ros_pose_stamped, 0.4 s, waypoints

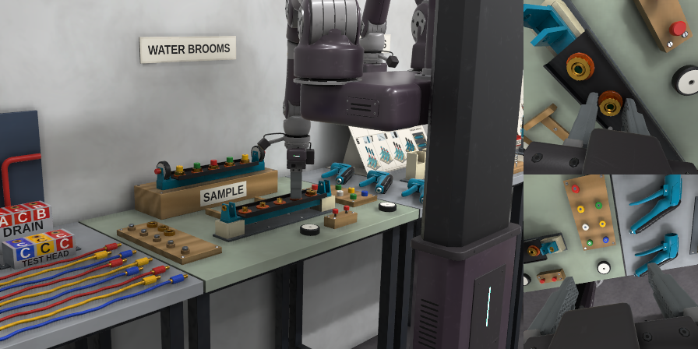R 377 -357 1076, 0 0 -100, 0 -100 0, 94. L 383 -66 873, 1 -1 -100, -69 73 -1, 34. Base. Camera -739 1107 1298, 71 -66 -23, -68 -73 0
right_pose: {position: {x: 0.3770, y: -0.3569, z: 1.0757}, orientation: {x: -1.000, y: 0.000, z: 0.001, w: 0.000}}
right_gripper: {position: 0.0940}
left_pose: {position: {x: 0.3830, y: -0.0661, z: 0.8726}, orientation: {x: -0.369, y: 0.930, z: -0.006, w: 0.001}}
left_gripper: {position: 0.0342}
base: {forward: 0.0000, left: 0.0000, turn_left: 0.000}

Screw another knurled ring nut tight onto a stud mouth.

right_pose: {position: {x: 0.3766, y: -0.3570, z: 1.0758}, orientation: {x: -1.000, y: 0.000, z: 0.001, w: 0.000}}
left_pose: {position: {x: 0.3832, y: -0.0661, z: 0.8722}, orientation: {x: -0.739, y: 0.674, z: -0.004, w: 0.000}}
base: {forward: 0.0001, left: 0.0000, turn_left: 0.000}
